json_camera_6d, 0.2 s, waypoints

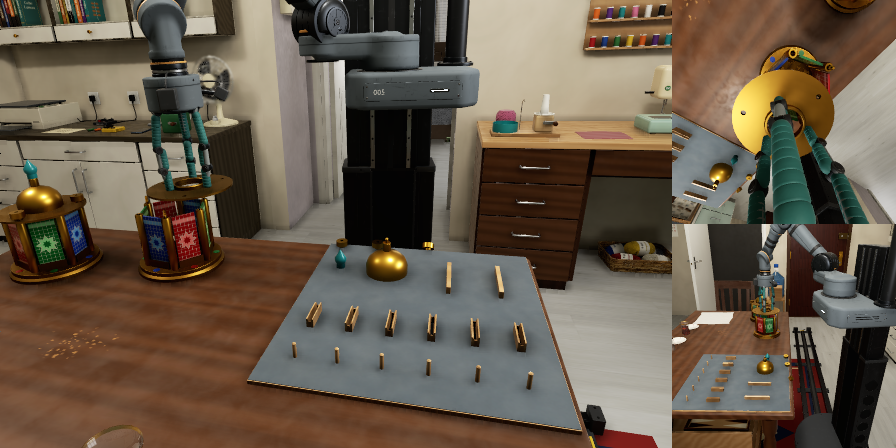R -294 -89 894, 5 93 37, -93 -9 35, 66. Base. Camera 430, -4 -93 -37
{"arm": {"position": [-0.294, -0.089, 0.894], "rotation": [-0.360, 0.365, -0.858, -0.931, -0.090, 0.353], "gripper": 0.066}, "base": [0.000, 0.000, 0.000]}

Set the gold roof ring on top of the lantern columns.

{"arm": {"position": [-0.331, -0.088, 0.903], "rotation": [-0.361, 0.361, -0.860, -0.932, -0.099, 0.349], "gripper": 0.057}, "base": [0.000, 0.000, 0.000]}
